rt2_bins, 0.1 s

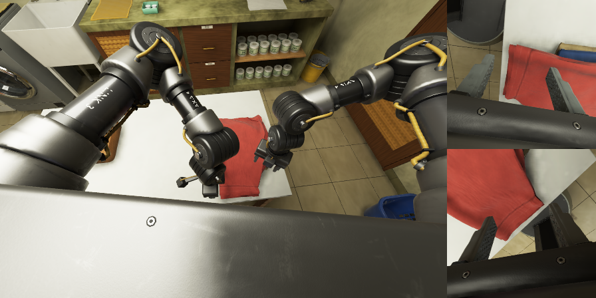R 374 -137 199, 4 3 -100, -41 -91 -4, 70. L 275 61 186, 3 1 -100, 99 13 4, 69. Base. Head 5 62. Camera 115 4 785, 47 4 -88, 9 -100 0

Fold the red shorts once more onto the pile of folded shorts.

0 125 128 120 129 128 114 102 129 125 121 128 126 129 101 128 128 128 128 128
